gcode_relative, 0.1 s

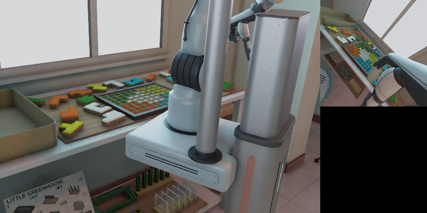R 114 -464 279, 0 0 -100, 100 0 0, 136, tips 21 -16 175, 34 149 177, 9 149 178, -14 57 94, -30 55 85. Base. Camera -340 865 570, 47 -80 -37, -85 -52 4

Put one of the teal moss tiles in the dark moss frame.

G91 G1 X5.0 Y-5.6 Z-0.2
M100 (index) -0.1 -4.3 0.8
M100 (middle) -0.1 -1.0 0.0
